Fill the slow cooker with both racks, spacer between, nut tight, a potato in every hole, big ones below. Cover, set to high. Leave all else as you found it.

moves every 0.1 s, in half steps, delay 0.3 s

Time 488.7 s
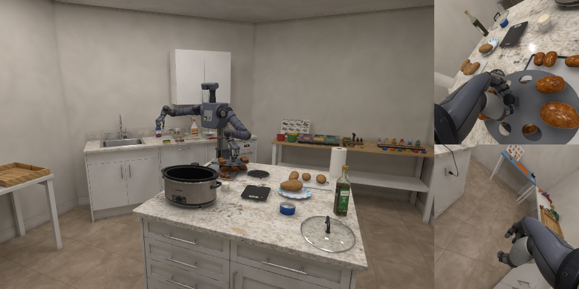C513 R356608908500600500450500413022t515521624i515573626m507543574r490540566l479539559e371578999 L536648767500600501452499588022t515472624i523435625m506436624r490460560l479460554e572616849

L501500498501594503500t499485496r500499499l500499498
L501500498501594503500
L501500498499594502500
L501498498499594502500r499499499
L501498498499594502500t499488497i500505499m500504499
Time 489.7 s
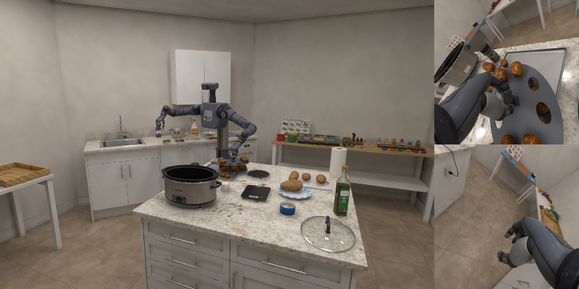C513 R356608907500600500450500413022t515521624i515573626m507543574r490540566l479539559e371578999 L536648767500600501593499537023t515473624i524435625m506436625r490458556l478458551e585600848

L501498503500416500500t500502500
L499498502500412500500l500500501e506534541
L498500499500410500500i500499500m500498500r499501504l500501501e490546529
L498502499501406498500l501503503
L498502499501406498500l500501504
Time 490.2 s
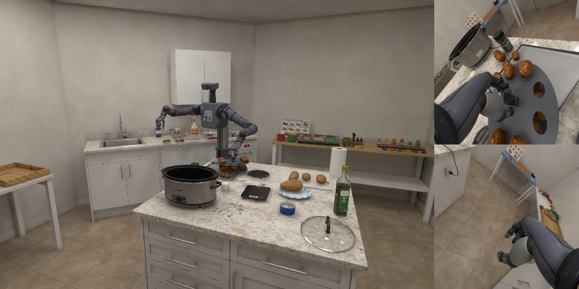C513 R356608908500600500450500413022t515521624i515573626m507543574r490540566l479539559e371578999 L536648767500600501567499574030t514476624i524431625m506432625r491459557l478458551e588601853

L498500499500406500500m500499501r500500502l500501503
L500500500501408498500r500500502l500499504
L500500500501408498500r500500502
L498500499501408498500t500497500i500502500m500502500r500500504l501501504e441514450
L498502499501414498500t500489500i500510500m500511500
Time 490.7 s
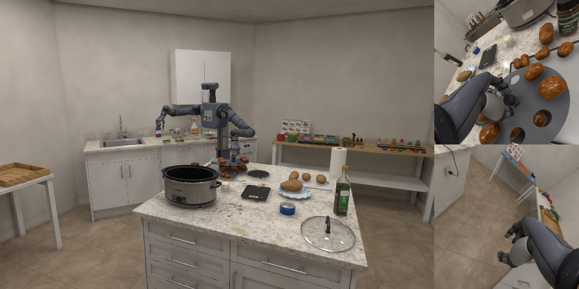C513 R356608907500600500450500413022t515521624i515573626m507543574r490540566l479539559e371578999 L536648767499600501486499599031t515477624i524430625m506430625r490460561l478460555e583611855

L500500500504424498500t500488500i500511500m500512500
L499500502504452498500t501497499i500499500m500500499
Lt502492497i499498499m500500497r500500498l500499498
Lt503486495i499501498m499504496r500500497l501500497
hold
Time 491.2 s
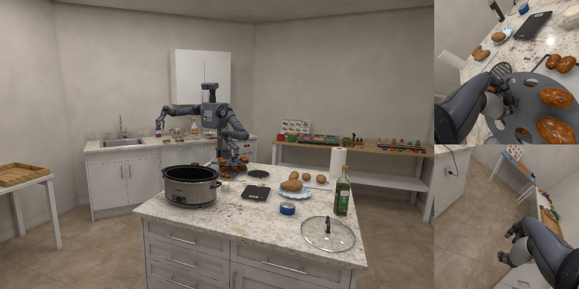C513 R355608907500600500450500413022t515521624i515573626m507543574r490540566l479539559e371578999 L535648766499600500421500562022t513473626i524437626m506435627r490460566l479461559e567617845

Lt502485496i499506498m500508497r500500497l501500497
L503498499500524500500m500508498r500500497
L503498499499556502500l500500498
L503498499499580502500i500505499r500500497l500500498e576470540
L503498499499596502500m500506498l500500498
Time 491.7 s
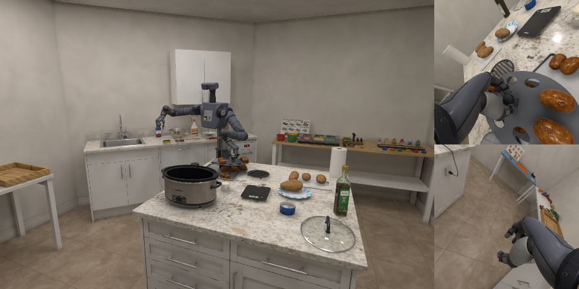C513 R355608907500600500450500413022t515521624i515573626m507543574r490540566l479539559e371578999 L535648767500600501421500561022t514471624i523435624m506434624r490460562l479461556e564617843

L502498501500602500500t499485496r500499497l500499498
L500498500500602500500
L500498500499598502500
L500498500499594502500t498486496r500499499l500499499
L501498498499592502500
